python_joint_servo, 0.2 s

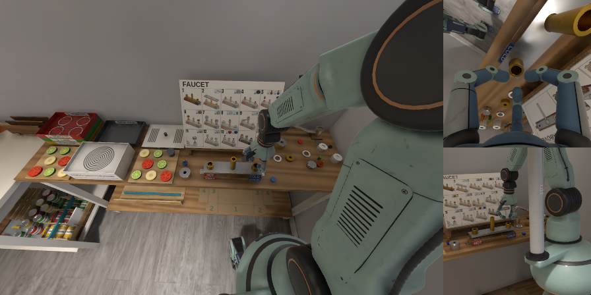R joints -2 12 130 0 31 3, 345 13 108, 0 0 -100, 100 -1 0, 28, tips 0 -23 132, 19 11 133, -19 11 133. Torso joints 289. Base. Camera 43 202 689, 56 -7 -82, -12 -99 0
arm.servo_j([-0.034, 0.209, 2.276, -0.001, 0.535, 0.046])
arm.gripper.move(0.028)
arm.move_thumb(0.000, -0.023, 0.132)
arm.move_index(0.019, 0.011, 0.133)
arm.move_middle(-0.019, 0.011, 0.133)
torso.move(0.289)
base.move(0.000, 0.000, 0.000)

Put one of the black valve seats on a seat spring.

arm.servo_j([-0.034, 0.196, 2.271, -0.001, 0.554, 0.046])
arm.move_thumb(0.000, -0.022, 0.132)
